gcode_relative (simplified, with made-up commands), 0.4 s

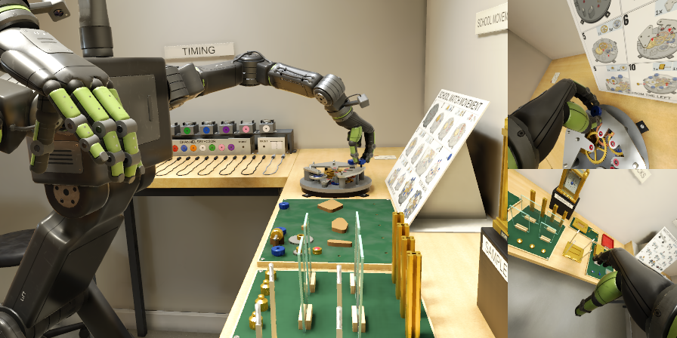R 350 -457 254, 0 0 -100, 100 0 0, 96, tips 15 -12 123, 21 106 124, 4 106 125, -13 107 122, -28 104 102. L 489 480 75, 0 0 -100, -56 -83 0, 17, tips 15 -28 125, 24 -61 125, 6 -61 126, -10 -43 57, -22 -42 51. Base. Camera 683 -835 344, -36 91 -21, 93 35 -5

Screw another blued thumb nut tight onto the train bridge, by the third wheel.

T2 G91 G1 X0.4 Y0.0 Z-3.5 A0.0 B0.0 C0.0 S2.4
T2 M100 (ring) 0.2 0.3 1.8
